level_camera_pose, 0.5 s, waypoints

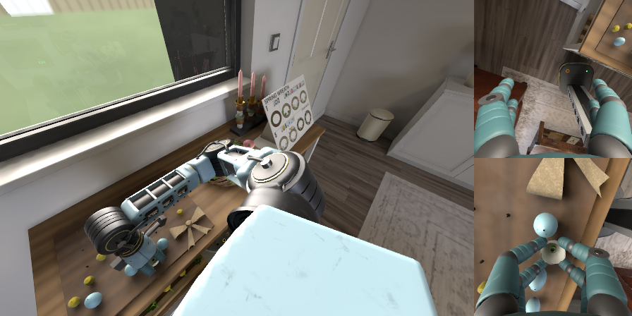R -250 551 127, 0 100 0, 83 0 -56, 15, tips 19 -16 130, 19 15 130, -19 16 130, -19 -16 130. L -389 300 -248, 0 100 0, 39 0 92, 112, tips 19 66 131, 19 -66 131, -19 -66 131, -19 66 131. Base. Head -67 45. Camera 582, 0 71 70, 100 0 0
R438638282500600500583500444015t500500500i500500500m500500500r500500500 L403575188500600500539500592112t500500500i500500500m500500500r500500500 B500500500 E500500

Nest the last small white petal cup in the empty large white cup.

R437626282500600500583500444000t500507498i500491497m500490496r500510496
